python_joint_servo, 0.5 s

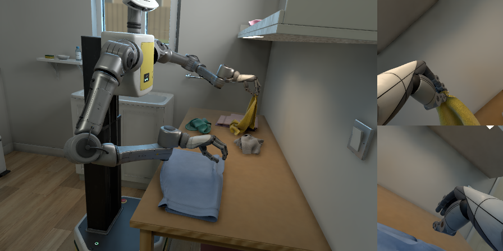R joints -8 43 -39 118 -59 -47 96, 516 -259 903, 71 0 -71, 70 -8 71, 24, tips 15 31 134, 25 71 135, 6 71 135, -11 71 132. L joints 40 72 -56 117 -4 -47 83, 702 306 1076, 58 0 -81, -81 14 -58, 0, tips 16 -35 134, 25 -50 134, 7 -52 136, -11 -51 132. Torso joints 778. Base. Camera 480 -1223 1363, -10 94 -33, 99 14 8
right.servo_j([-0.138, 0.755, -0.677, 2.068, -1.027, -0.823, 1.671])
right.gripper.move(0.024)
right.move_thumb(0.015, 0.031, 0.134)
right.move_index(0.025, 0.071, 0.135)
right.move_middle(0.006, 0.071, 0.135)
right.move_ring(-0.011, 0.071, 0.132)
left.servo_j([0.695, 1.249, -0.980, 2.038, -0.064, -0.812, 1.448])
left.gripper.move(0.000)
left.move_thumb(0.016, -0.035, 0.134)
left.move_index(0.025, -0.050, 0.134)
left.move_middle(0.007, -0.052, 0.136)
left.move_ring(-0.011, -0.051, 0.132)
torso.move(0.778)
base.move(0.000, 0.000, 0.000)

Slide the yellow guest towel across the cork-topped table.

right.servo_j([-0.138, 0.755, -0.677, 2.069, -1.026, -0.825, 1.669])
right.move_index(0.024, 0.071, 0.135)
right.move_ring(-0.011, 0.070, 0.132)
left.servo_j([0.615, 1.286, -0.831, 2.153, -0.313, -0.862, 1.549])
left.move_thumb(0.020, -0.067, 0.121)
left.move_index(0.019, -0.033, 0.126)
left.move_middle(0.005, -0.041, 0.130)
left.move_ring(-0.011, -0.052, 0.132)
